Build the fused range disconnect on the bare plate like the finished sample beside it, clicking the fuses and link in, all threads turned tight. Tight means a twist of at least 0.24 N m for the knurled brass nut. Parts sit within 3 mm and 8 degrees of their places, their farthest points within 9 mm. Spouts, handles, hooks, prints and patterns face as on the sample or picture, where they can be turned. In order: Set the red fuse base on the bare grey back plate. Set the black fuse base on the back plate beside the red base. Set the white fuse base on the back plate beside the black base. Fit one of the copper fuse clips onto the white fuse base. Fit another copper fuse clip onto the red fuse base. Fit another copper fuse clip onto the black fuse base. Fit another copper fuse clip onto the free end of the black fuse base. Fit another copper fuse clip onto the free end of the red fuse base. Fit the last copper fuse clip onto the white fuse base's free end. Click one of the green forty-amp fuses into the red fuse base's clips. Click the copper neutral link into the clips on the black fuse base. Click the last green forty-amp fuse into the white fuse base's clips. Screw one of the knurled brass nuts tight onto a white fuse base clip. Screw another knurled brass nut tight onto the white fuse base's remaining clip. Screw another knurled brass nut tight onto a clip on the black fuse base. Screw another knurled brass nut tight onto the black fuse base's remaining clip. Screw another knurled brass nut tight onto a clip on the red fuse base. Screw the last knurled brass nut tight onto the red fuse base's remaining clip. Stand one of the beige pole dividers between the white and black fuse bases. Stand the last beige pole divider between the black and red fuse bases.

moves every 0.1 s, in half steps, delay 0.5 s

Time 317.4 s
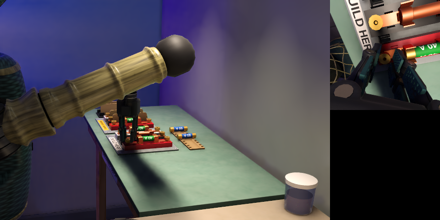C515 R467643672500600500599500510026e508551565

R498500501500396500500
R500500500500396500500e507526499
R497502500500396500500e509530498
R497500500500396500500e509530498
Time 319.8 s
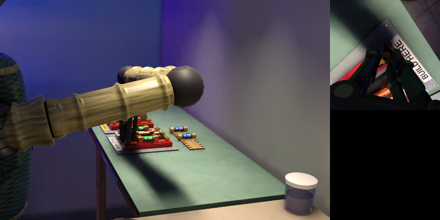C515 R467643672499600500436500577019e513568564

R500500500500602497500e490470503
R500500500500602497500
R500500500500604497500e490470503
R500500500500604497500
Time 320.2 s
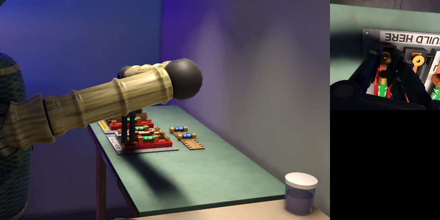C515 R467643672499600500510500600019e512563564

R500500500500604497500e487466506
R500500500500604497500
R500500500500604497500e484464506
R500500500500604497500
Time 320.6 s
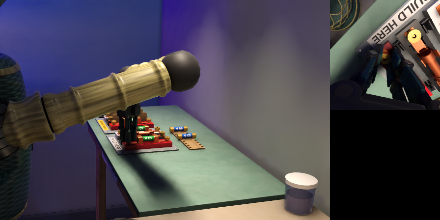C515 R467643672499600500577501564019e510557564

R500500500499604498500e478460511
R500500500499604498500e478460511
R500500500499606498500e475458513
R500500500499608498500e472454516
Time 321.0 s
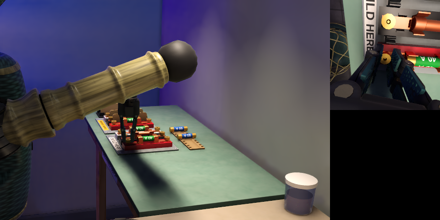C515 R467643672499600500598501481019e507549565

R500500500499608498500e469454516
R500500500499608498500e466452518
R500500500499608498500e463452518
R500500500499610498500e460450521
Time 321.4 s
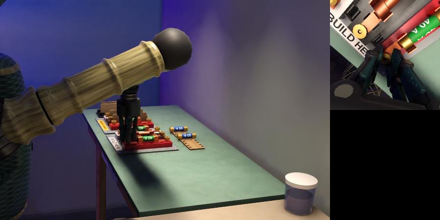C515 R467643672499600501556501417019e503541567

R500500500499612498500
R500498500499562498510e472468513
R500498500499472498507
R500498500500410500500e537544485
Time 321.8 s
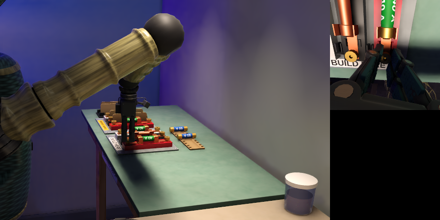C515 R467643672499600501477501403018e496531570

R500498500498392501500e544554481
R500500500497390500500e540552485
R500500500499390498500e534548487
R500502500500392500500e531548487
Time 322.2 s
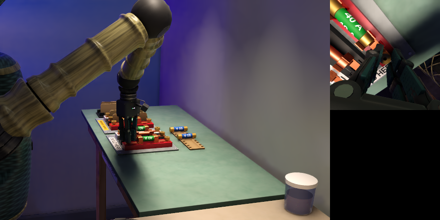C515 R467643673500600500444500417029e491525572

R500500500498392501500e527544488
R498500501498392501500e525546492
R498500501500394500500
R500502500500396500500e519538492
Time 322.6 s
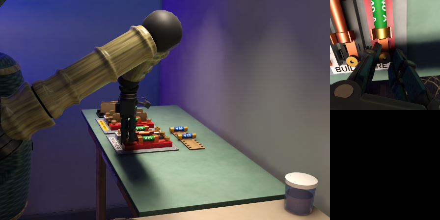C515 R467643672500600500513500401026e500536568

R500500500500396500500e519540492
R500502500500396500500e518538493
R500500500498396501500e515534496
R498500501498398501500e513532497
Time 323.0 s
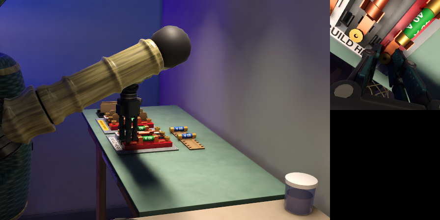C515 R467643673500600500581500441026e505546566

R500500500500396500500e512530495
R500500500500396500500e510530497
R499500498500398500500e510530497
R498500501500396500500e509528498
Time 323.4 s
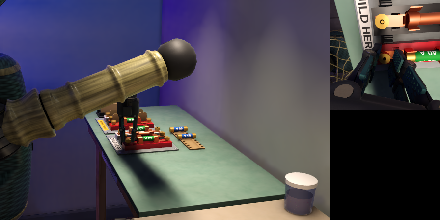C515 R467643672500600500599500516026e509554565

R500500500500396500500e507526499
R498502501500396500500e507526499
R500500500500396500500e507526499
R500500500500396500500
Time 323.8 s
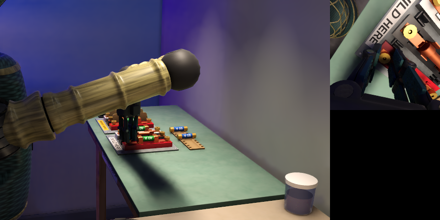C515 R467643672500600500551500586026e511561564

R500500500500398500500e504520499
R499500498500398500500e504524502
R499502498498396501500e504522502
R500500500500396500500e504522502
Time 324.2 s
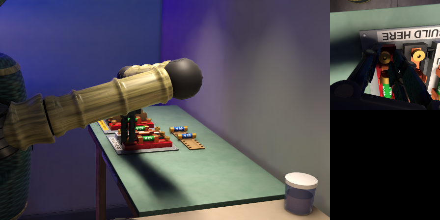C515 R467643672500600500485500599026e513566564

R498500501500418500500
R500500500500458500500
hold
hold
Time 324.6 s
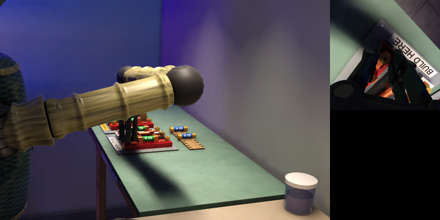C515 R467643672500600500414500551026e514571563

R500500500500544500474e498498501
R500500500500586500500e497490503
R498500501500602500500e496480501
R500500500500604500500e496480501
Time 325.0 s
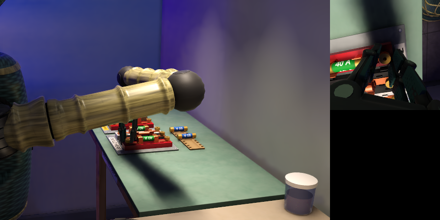C515 R468643672500600500401500515026e514572563

R500500500500604500500e494478502
R500500500500604500500e494478502
R500500500499604498500e494478502
R500500500500604497500e493476504
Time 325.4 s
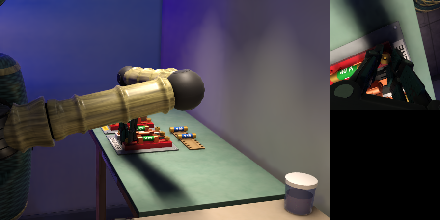C515 R467643672500600500421500562018e514570563

R500500500500604497500
R500500500499604498500e491472505
R500500500499602498500e493476504
R500500500500602497500e490472506
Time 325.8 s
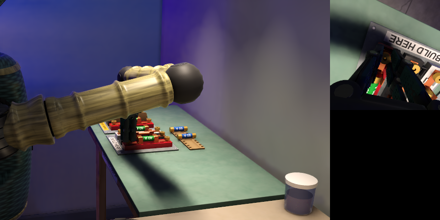C515 R467643672499600500488500599018e513566564

R500500500500604497500
R500500500499604498500e487466506
R500500500499604498500e487470506
R500498500499604498500e485466507
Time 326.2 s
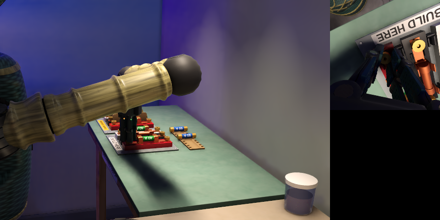C515 R467643672499600500561500579018e511560564

R500498500499604498500e484464508
R500498500499604498500e481462511
R500498500499602498500e479460509
R500498500499602498500e478458511
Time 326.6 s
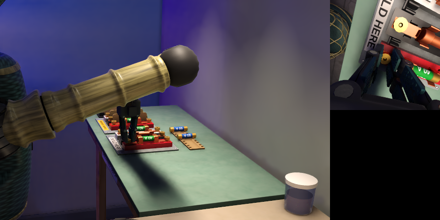C515 R467643672499600500597501522018e509553565

R500498500499604498500e476458512
R500498500499606498500e472456513
R500498500499608498500e469454516
R500498500499608498500e466452515
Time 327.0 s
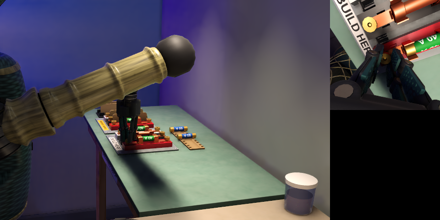C515 R467643672499600500585501447018e505546566

R500498500499608498500e463450518
R500498500499610498500e459448519
R500498500499606498510e457448520
R500496500499538498508
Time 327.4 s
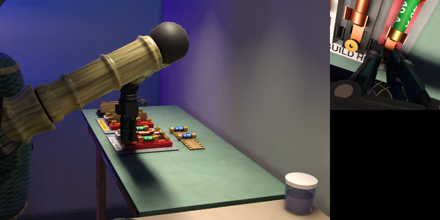C515 R467643672499600500522501402018e500537568

R500496500499450498500e518522493
R502498499499402498500e538548484
R503500500498390501500
R498500501498390501500e535550486
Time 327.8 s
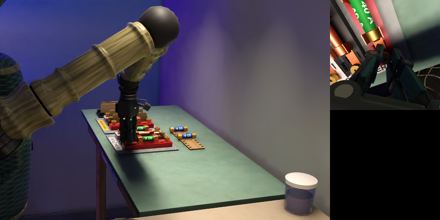C515 R467643673499600500436500423018e492526572

R496500501500392500500e534550487
R500502500500394500500e529546488
R503500500500394500500e525542492
R500502500500396500500e522540492
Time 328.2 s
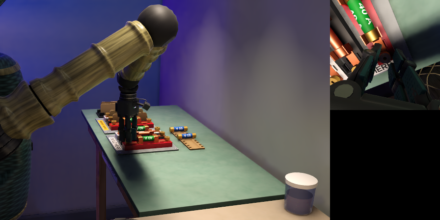C515 R467643672500600500487500401026e497533569

R500500500500396500500e519540495
R500500500500396500500e516536494
R500500500500396500500e515536496
R497500500498396501500e515534496
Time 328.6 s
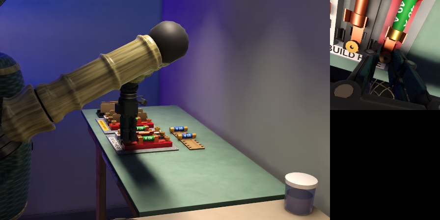C515 R467643673500600500563500422026e504543567

R499502498497396500500e514536498
R500500500500396500500
R498500501500396500500e512530495
R500500500500396500500e510532497
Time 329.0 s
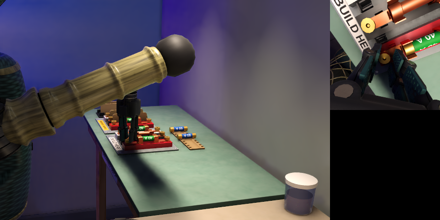C515 R467643673500600500599500490026e508551565

R500502500500396500500e510532497
R500500500500396500500e509528498
R497502500500396500500e507526499
R498502501500406500500
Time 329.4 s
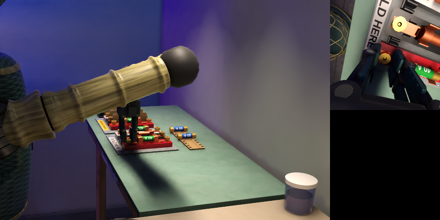C515 R467643672500600500583500555026e511558564

R500502500500446500500e503514500
R500500500500482500500
hold
hold
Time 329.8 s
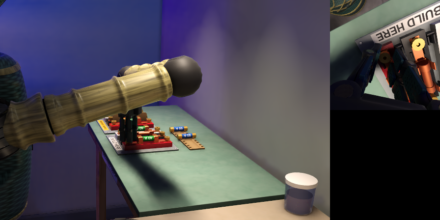C515 R467643672500600500519500598026e513565564

R498498501500544500474e497490503
R500500500500586500500e494480502
R500500500500602500500e493474504
R500500500500604500500e491474505
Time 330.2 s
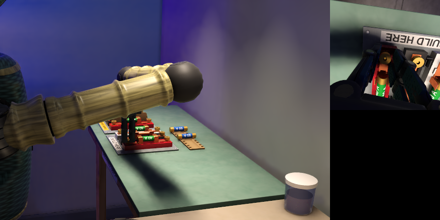C515 R467643672500600500485500599026e513566564

R500500500500604500500e491472502
R500500500499604498500e490472503
R500498500499602498500e490470503
R500498500500602497500e488468505
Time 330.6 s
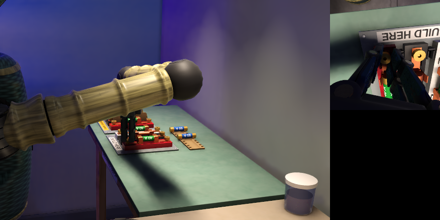C515 R467643672500600500526500597018e512563564

R500498500500604497500
R500498500500604497500e484462506
R500498500500604497500
R500498500500602497500e482462507
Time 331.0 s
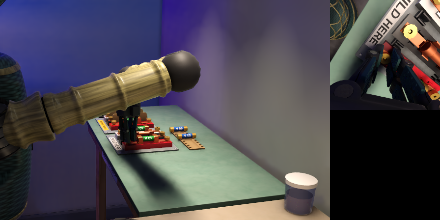C515 R467643672499600500591501542018e510557564

R500498500500602497500
R500498500499606498500e478458511
R500498500499608498500e475456511
R500498500499588498500e479464509
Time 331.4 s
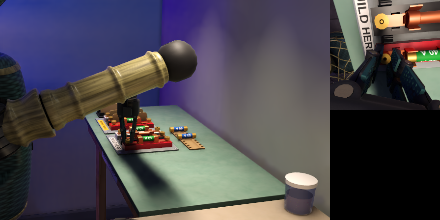C515 R467643672499600500597501475018e507549566

R500500500500474500500e506512498
hold
hold
hold
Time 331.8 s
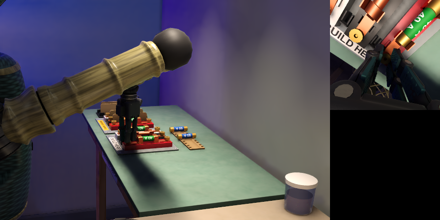C515 R467643672499600500543501410018e503541567

hold
R500500500500494500510
R500498500500496500508
R500488500
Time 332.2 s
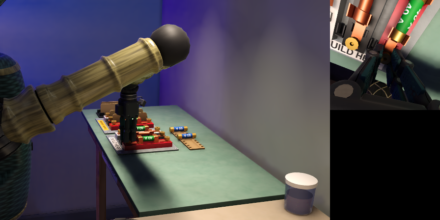C515 R467643672499600500551501414018e503542567

R500476500
R499464498
R500460500e496484493
R498466501e498490494
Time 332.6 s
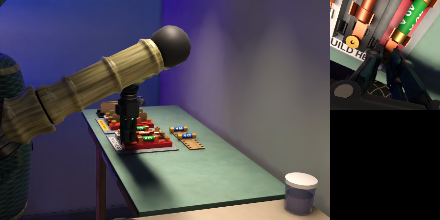C515 R467643672499600500552501415024e503543567

R498478501e497492497
Re497496500
R500496500
hold
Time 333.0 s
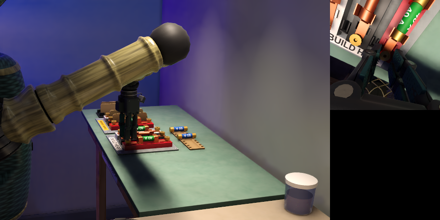C515 R467636672499600500553501415026e502539565

hold
B500500501
B502500507
B505500519
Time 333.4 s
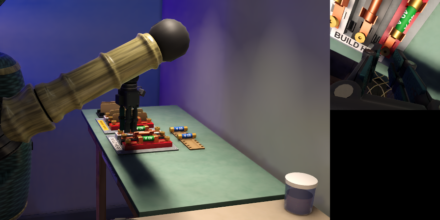C515 R467633672499600500553501415026e502538564

B508500534
R498502504 B511500547
R495500504499498498500 B514501557
B516501565
B518501571
